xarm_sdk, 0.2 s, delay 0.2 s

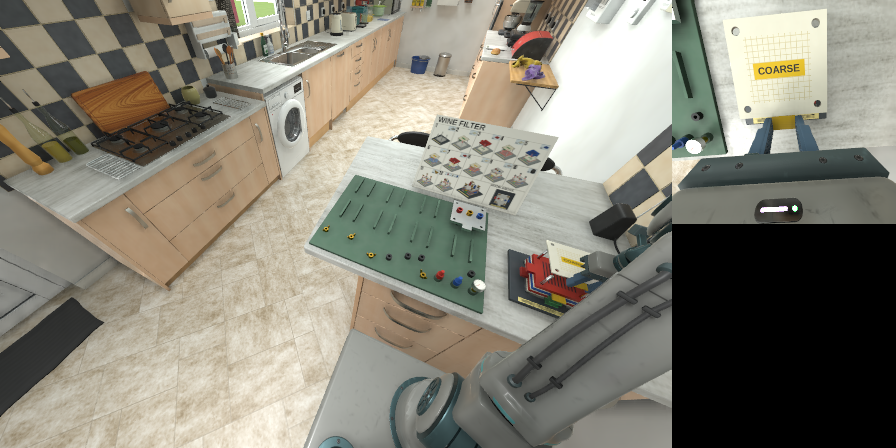R 483 -279 136, 17 -1 -99, -2 -100 0, 31. Base. Camera -6 183 670, 59 27 -76, 42 -91 0
arm.set_servo_cartesian([483.4, -279.0, 135.7, 179.9, -9.8, -0.9])
arm.set_gripper_position(238)
base.move(0.0, 0.0, 0.0)

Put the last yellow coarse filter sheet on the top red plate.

arm.set_servo_cartesian([477.4, -279.3, 129.0, 179.4, -10.0, -0.9])
arm.set_gripper_position(117)
